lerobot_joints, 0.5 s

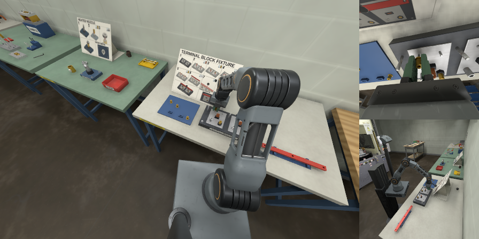R joints 1 30 103 0 46 19, 518 -8 78, 0 0 -100, -34 -94 0, 13. Torso joints 505. Base. Camera 11 174 671, 55 6 -83, 10 -99 0
{"j1.pos": 1.0, "j2.pos": 30.2, "j3.pos": 103.3, "j4.pos": -0.1, "j5.pos": 46.3, "j6.pos": 18.7, "grip.pos": 13, "t1.pos": 505.0, "forward.pos": 0.0, "left.pos": 0.0, "turn_left.pos": 0.0}

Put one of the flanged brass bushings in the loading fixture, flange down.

{"j1.pos": 0.9, "j2.pos": 30.4, "j3.pos": 103.9, "j4.pos": 0.0, "j5.pos": 45.4, "j6.pos": 18.8, "grip.pos": 0, "t1.pos": 505.0, "forward.pos": 0.0, "left.pos": 0.0, "turn_left.pos": 0.0}
